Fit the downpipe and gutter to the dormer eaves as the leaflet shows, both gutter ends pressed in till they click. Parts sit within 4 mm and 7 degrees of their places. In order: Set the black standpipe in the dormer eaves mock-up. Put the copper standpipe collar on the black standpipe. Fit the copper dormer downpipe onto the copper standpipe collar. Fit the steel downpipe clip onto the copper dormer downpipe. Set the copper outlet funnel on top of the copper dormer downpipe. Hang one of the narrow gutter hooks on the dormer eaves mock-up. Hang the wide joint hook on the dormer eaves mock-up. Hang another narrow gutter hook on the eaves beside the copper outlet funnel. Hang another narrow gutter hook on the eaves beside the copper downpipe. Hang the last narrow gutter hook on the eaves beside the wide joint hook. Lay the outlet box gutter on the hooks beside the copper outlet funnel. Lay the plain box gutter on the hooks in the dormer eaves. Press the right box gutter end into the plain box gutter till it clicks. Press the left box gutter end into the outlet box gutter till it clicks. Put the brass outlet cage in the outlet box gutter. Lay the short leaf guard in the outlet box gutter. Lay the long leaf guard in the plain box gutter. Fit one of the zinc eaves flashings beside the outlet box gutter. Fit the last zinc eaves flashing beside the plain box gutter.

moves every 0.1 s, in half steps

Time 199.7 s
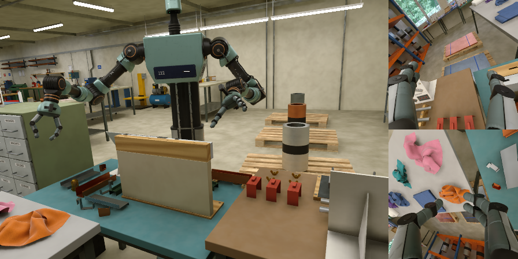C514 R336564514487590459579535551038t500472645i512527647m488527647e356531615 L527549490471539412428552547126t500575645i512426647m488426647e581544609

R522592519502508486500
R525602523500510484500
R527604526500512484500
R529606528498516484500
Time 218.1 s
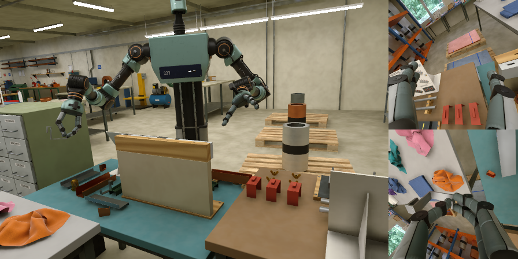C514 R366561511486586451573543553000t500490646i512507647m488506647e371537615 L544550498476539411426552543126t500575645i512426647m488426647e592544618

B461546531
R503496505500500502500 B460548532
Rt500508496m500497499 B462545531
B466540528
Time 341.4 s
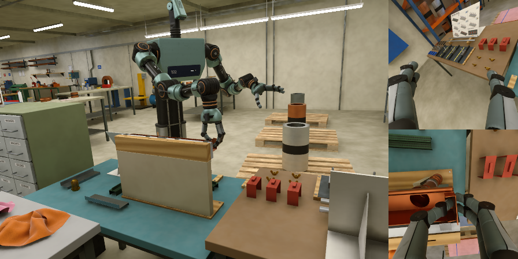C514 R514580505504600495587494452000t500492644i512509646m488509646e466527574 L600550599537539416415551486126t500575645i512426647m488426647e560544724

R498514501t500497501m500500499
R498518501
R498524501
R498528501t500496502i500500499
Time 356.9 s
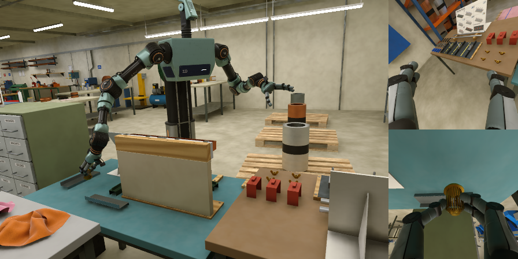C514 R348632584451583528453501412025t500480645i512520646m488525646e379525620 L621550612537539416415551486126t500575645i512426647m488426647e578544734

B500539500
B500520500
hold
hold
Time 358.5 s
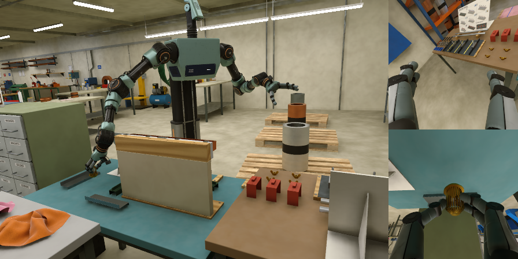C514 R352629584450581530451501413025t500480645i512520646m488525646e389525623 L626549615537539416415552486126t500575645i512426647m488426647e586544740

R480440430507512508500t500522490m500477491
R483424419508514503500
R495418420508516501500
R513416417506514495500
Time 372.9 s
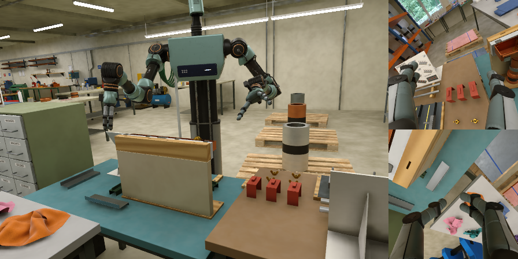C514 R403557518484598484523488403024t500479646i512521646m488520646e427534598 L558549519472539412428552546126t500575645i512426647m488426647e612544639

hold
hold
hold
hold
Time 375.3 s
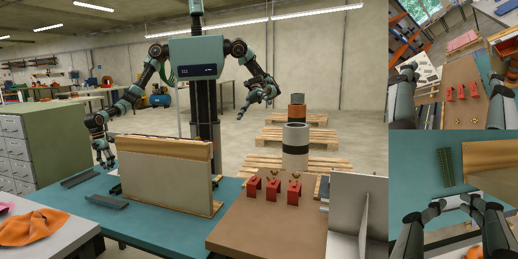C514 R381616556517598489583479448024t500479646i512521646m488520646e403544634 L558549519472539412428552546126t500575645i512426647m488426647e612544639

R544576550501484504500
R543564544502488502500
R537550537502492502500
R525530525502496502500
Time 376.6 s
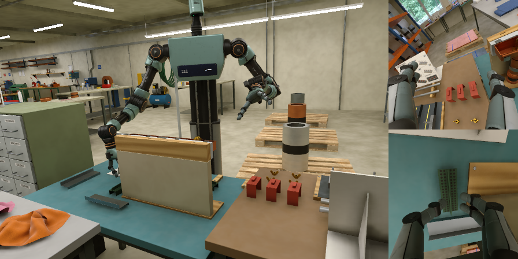C514 R391633567515598492588483456024t500479646i512521646m488520646e410550641 L559549519472539412428552546126t500575645i512426647m488426647e612544639

R498534502t500507498i500496499m500496499
R500542502500500498500t500503500i500497500m500498500
R500540502t500506498i500496499m500496499
R500532502t500512495i500490497m500490497
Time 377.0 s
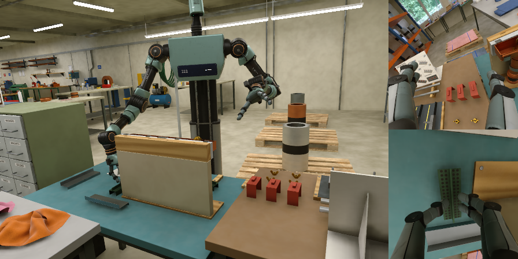C514 R391642567517598492588482456014t500485644i512516646m488516646e412550637 L559550519472539412428552546126t500575645i512426647m488426647e612544639

R500524502t500502500i500498500m500499500
R499512504t500496502i500502501m500502501
hold
Ri500503501
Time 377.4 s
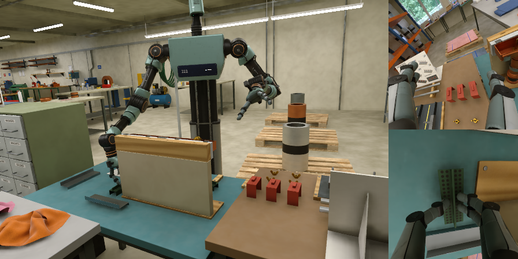C514 R391644567516598492588482456014t500484645i512516646m488516646e413550634 L559549519472539412428552546126t500575645i512426647m488426647e612544639

Rt500503501i500497501m500497501
Rt500504500i500496500
Rt500505500i500495500m500496500
R500498500t500505500i500494500m500494500
R500498500t500505500i500495500m500494500
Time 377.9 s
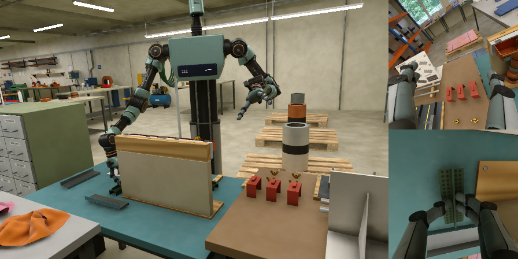C514 R391645567516598492588482456005t500489645i512511647m488512647e413550634 L559550519472539412428552546126t500575645i512426647m488426647e612544639

Rt500505500i500495500
Rt500501500i500499500m500494500
Rt500509496i500493497m500493497
Rt500518490i500486493m500486493
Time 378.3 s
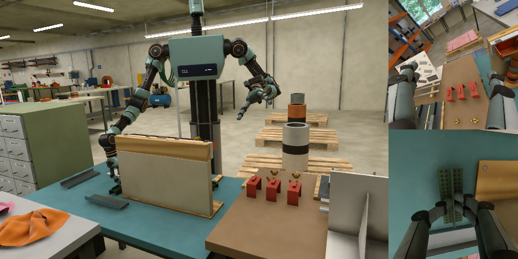C514 R391644567516598492588482456001t500491646i512509647m488508648e413549634 L559549519472539412428552546126t500575645i512426647m488426647e612544639

Rt500525484i500480489m500481489
Rt500524485i500481490m500482490
Rt500524486i500481490m500481490
Rt500523487
hold
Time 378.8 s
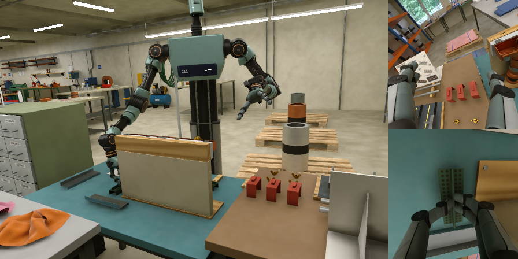C514 R391645567516598492588482456000t500493645i512508646m488507646e413549634 L559549519472539412428552546126t500575645i512426647m488426647e612544639

R500494502
R500476502
R500458502
R500456502
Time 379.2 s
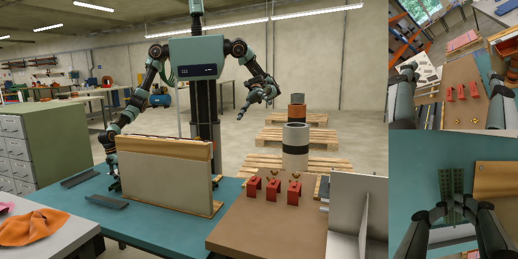C514 R391639567516598492588482456000t500493645i512508646m488507646e412550637 L559550519472539412428552546126t500575645i512426647m488426647e612544639

R502466502
R500480502
R500492500
hold
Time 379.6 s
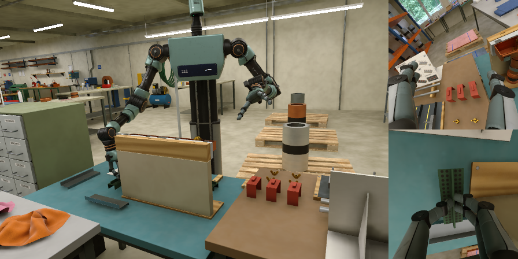C514 R391636567516598492588482456000t500493645i512508646m488507646e411550640 L559549519472539412428552546126t500575645i512426647m488426647e612544639

hold
R486486498494510503500
R467470492487520504500
R450450483479532505500
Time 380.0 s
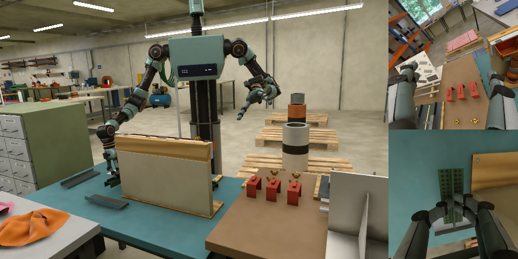C514 R386632565513598485584481449000t500493645i512508646m488507646e409549642 L559550519472539412428551546126t500575645i512426647m488426647e612544639

R441432474471544504500
R448416465468548500500
R457402456469550494500
R471398446473550488500
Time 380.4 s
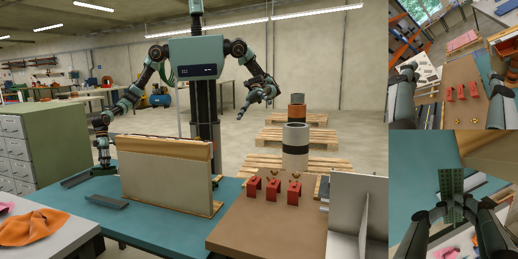C514 R376614556505592461562467429000t500493645i512508646m488507646e400544652 L558549519472539412428552546126t500575645i512426647m488426647e612544639

R482400435478552485500
R493404429484550482500
R502408426493546479500
R516410427499538478500
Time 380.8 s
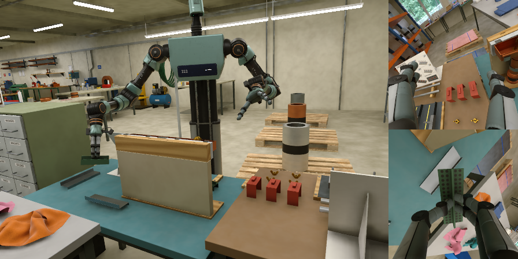C514 R374597543502588453533455417000t500493645i512508646m488507646e396541647 L558549519472539412428552546126t500575645i512426647m488426647e612544639

R531408432501532478500
R548412444502522482500
R563412452502516484500
R574420455502512488500
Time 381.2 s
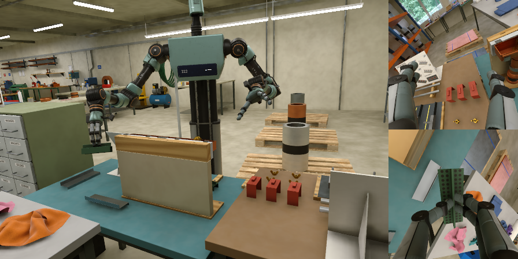C514 R384579530506588453511453413000t500493645i512508646m488507646e399541634 L558550519472539412428552546126t500575645i512426647m488426647e612544639

R579428454499508492500
R584432445499506496500
R583436438502504498500
R586438431504504501500
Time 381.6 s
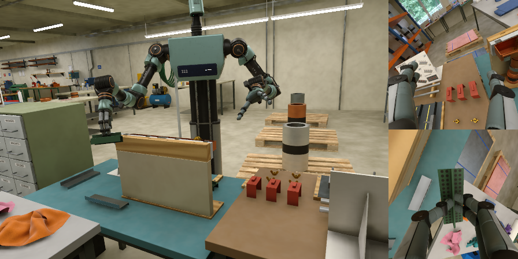C514 R402563517507588453504453412000t500493645i512508646m488507646e411542619 L558549519472539412428552546126t500575645i512426647m488426647e612544639

R586438431506502503500
R582442442507502505500
R573446453507500505500
R557456469505498505500
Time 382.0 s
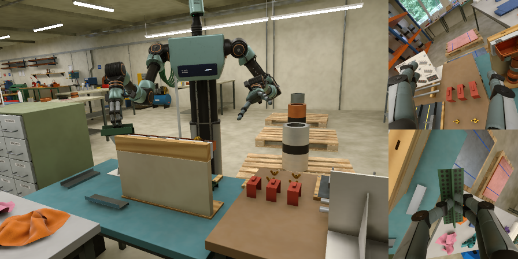C514 R419552505504591458505458410000t500493645i512508646m488507646e428536601 L559550519472539412428551546126t500575645i512426647m488426647e612544639

R537470483
R523478491502500502500
R515484494
R508490497
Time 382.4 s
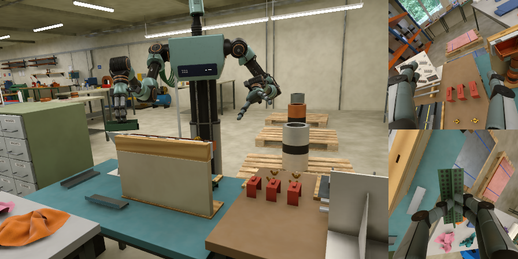C514 R424548503502591459506459409000t500493645i512508646m488507646e434533596 L559549519472539412428552546126t500575645i512426647m488426647e612544639

R504496501
hold
hold
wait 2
R498498502
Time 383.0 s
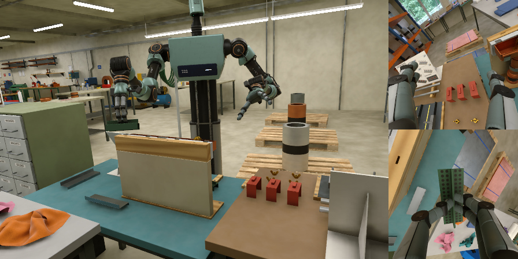C514 R424548502503591459506459409000t500493645i512508646m488507646e434533596 L559550519472539412428551546126t500575645i512426647m488426647e612544639

hold
R497498504
R497498504
hold
hold
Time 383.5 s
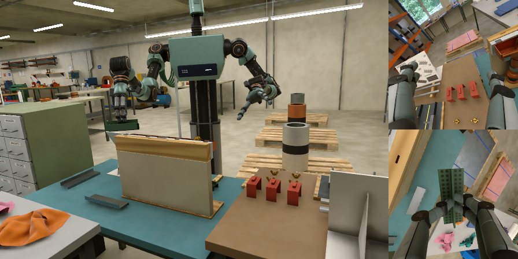C514 R424548502503591459506459409000t500493645i512508646m488507646e434533596 L559550519472539412428551546126t500575645i512426647m488426647e612544639

B499503499
B498512495
B496525489
B495539483
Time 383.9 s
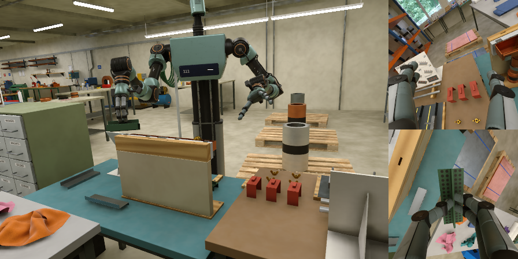C514 R425549504502591459504459409000t500493645i512508646m488507646e437533597 L561549518470539413429552547126t500575645i512426647m488426647e617544637

B493550479
B492559475
B492563473
B492566472
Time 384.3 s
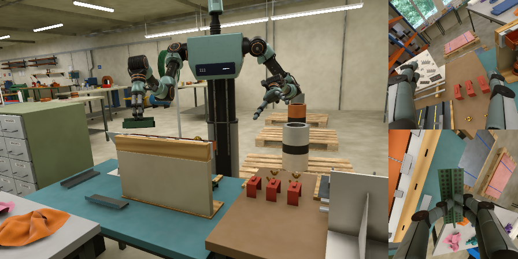C514 R441548510499591459497459409000t500493645i512508646m488507646e457533601 L577550513464539415432552553126t500575645i512426647m488426647e638544629

B492563473
B492559474
B493551477
Ri500481491m500480489 B494542482
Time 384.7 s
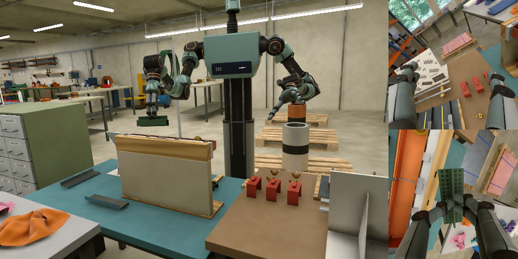C514 R454548514496591459491459409000t500493645i512508646m488507646e477533604 L590550508458539418436551557126t500575645i512426647m488426647e660544619

B496529488
B498515493
B499508496
B500514494
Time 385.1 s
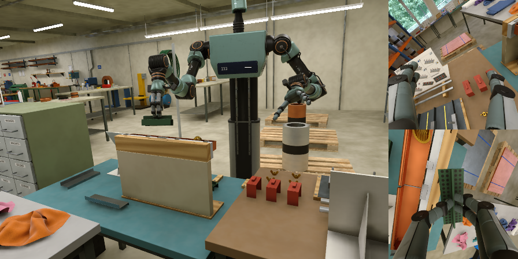C514 R457548515495591459489459409000t500493645i512508646m488507646e484533605 L593550506456539419437552559126t500575645i512426647m488426647e666545615

B500527488
B500541481
B500553476
B500561473
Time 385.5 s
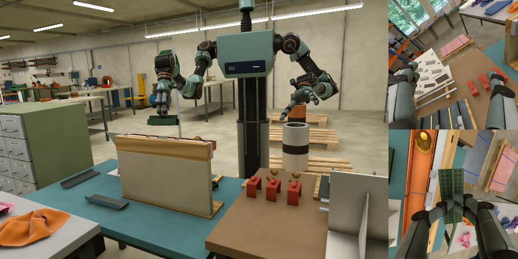C514 R466548516493591460484459410000t500493645i512508646m488507646e496533604 L601549499452539421441552562126t500575645i512426647m488426647e680544604

B500566471
B500565470
B501560472
B501554475
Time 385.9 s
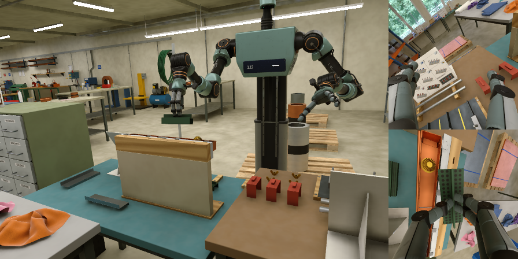C514 R479548515489591460477459412000t500493645i512508646m488507646e516533601 L612550489446539425445551566126t500575645i512426647m488426647e699544586

B501545480
B500532485
B500517492
hold
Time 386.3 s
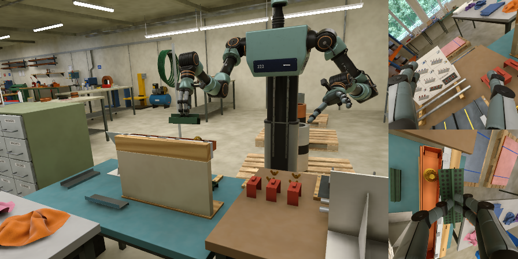C514 R486548514487591461473459413000t500493645i512508646m488507646e527533598 L619550481442539428449551569126t500575645i512426647m488426647e709545576

hold
hold
hold
hold
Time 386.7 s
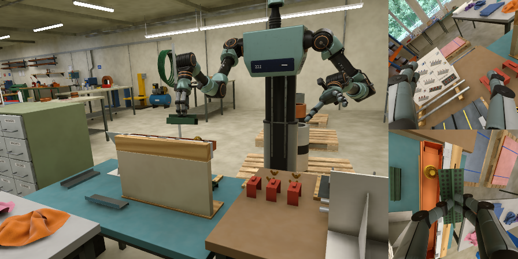C514 R484549515488591461473459413000t500493645i512508646m488507646e527533598 L616549483443539428449552569126t500575645i512426647m488426647e709544576

hold
hold
hold
hold
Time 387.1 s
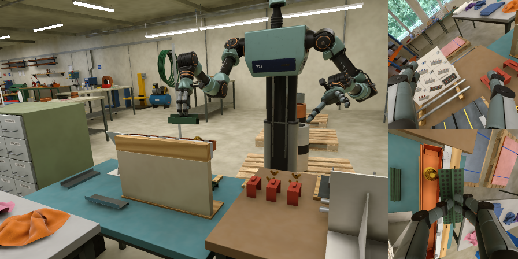C514 R485548515488591461473459413000t500493645i512508646m488507646e527533598 L617550482443539428449551569126t500575645i512426647m488426647e709544575

hold
R492514520507506496500
R488532538517514492500
R482548556524520488500
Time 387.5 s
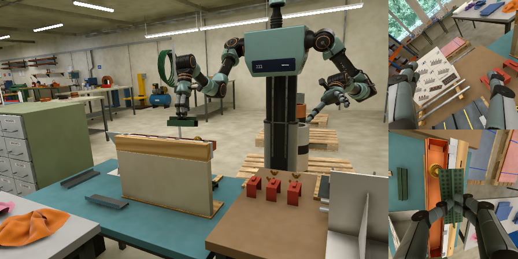C514 R484552518489593466468464412000t500493645i512508646m488507646e526533599 L617550482443539428449551569126t500575645i512426647m488426647e709544576

R480554562526524488500
R479556550522520489500
R484550526515514492500
R487538507509506496500
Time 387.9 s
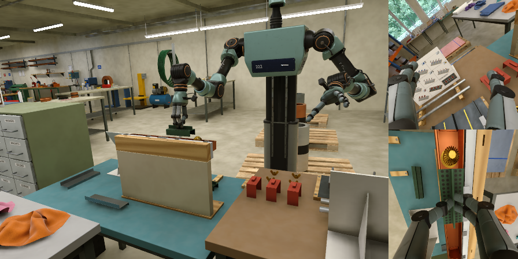C514 R479564528493598483453482413000t500493645i512508646m488507646e524533602 L617549482443539428449552569126t500575645i512426647m488426647e709544576

R493524497
R497510497
hold
hold
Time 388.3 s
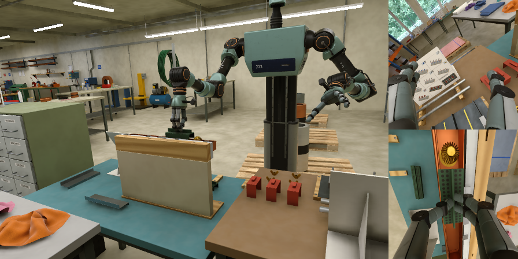C514 R478567527493598484454483413000t500493645i512508646m488507646e523533601 L617550482443539428449551569126t500575645i512426647m488426647e709544576

hold
hold
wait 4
R502496501
hold
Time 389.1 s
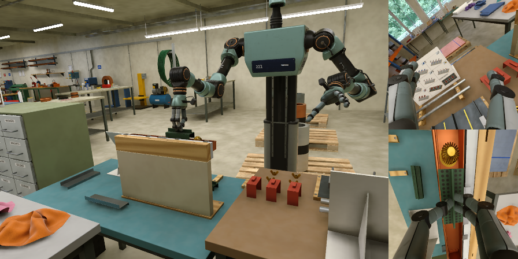C514 R479567527493598484454483413000t500493645i512508646m488507646e523533601 L617550482443539428449551569126t500575645i512426647m488426647e709544576

hold
R500498502
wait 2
R497500497
R494504493
R495508495
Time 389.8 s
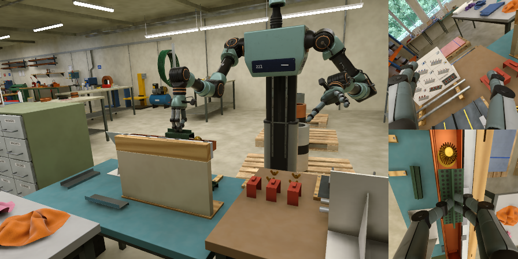C514 R478567526493598484454482413000t500493645i512508646m488507646e523532600 L617549482443539428449552569126t500575645i512426647m488426647e709544576

R498510500
R500508500
R500510502
hold
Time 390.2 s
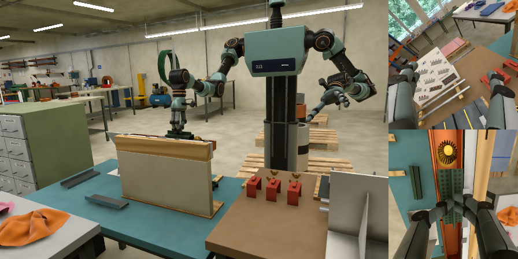C514 R478569526493598484454483413000t500493645i512508646m488507646e523532600 L617549482443539428449552569126t500575645i512426647m488426647e709544576

hold
hold
hold
R500516502496500501500
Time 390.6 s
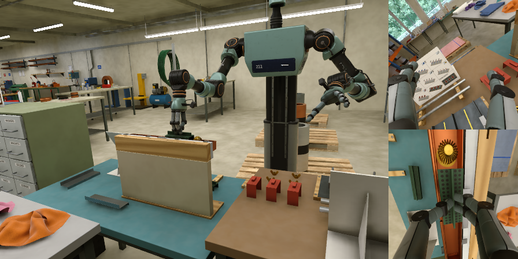C514 R478570526493598484454482413000t500492645i512508646m488507646e523532600 L617549482443539428449551569126t500575645i512426647m488426647e709544576

R501534504492500502500
R501538504
R499526504497502503500
R500512502
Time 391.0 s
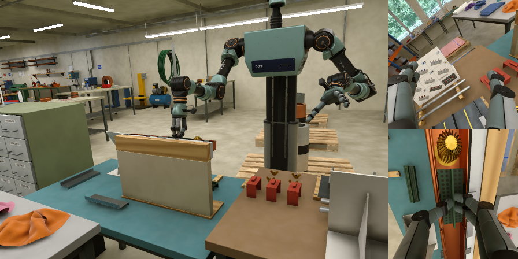C514 R478577526491598481453479414000t500493645i512508646m488507646e525535603 L617550482443539428449551569126t500575645i512426647m488426647e709544576

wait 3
Rt500517491i500485493m500485492
Rt500506498i500495498m500495498
Rt500499500i500501500m500501500
Rt500498500i500502500m500502500
Rt500497500i500503500m500503500
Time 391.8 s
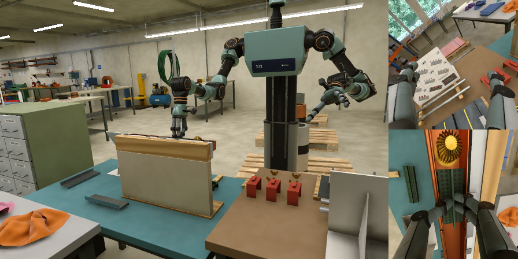C514 R478577526491598480453479414001t500490645i512509647m488509647e525536603 L617549482443539428449552569126t500575645i512426647m488426647e709544576

Rt500496500i500504500m500504500
R500500502t500494500i500506500m500505500
Rt500494500i500507500m500505500
Rt500494500i500508501m500505500
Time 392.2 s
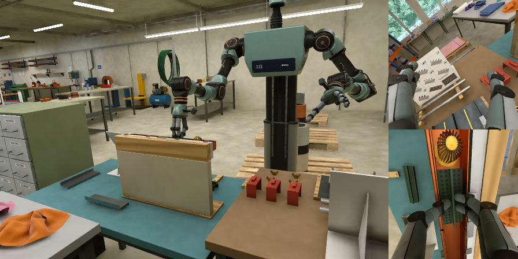C514 R478577526491598480453478414008t500486645i512511645m488512646e525536603 L617549482443539428449552569126t500575645i512426647m488426647e709544576

Ri500508501m500505500
R499496502t500496501i500508502m500505501
R501478504t500496501i500509502
R501460506t500501500i500502501m500500501
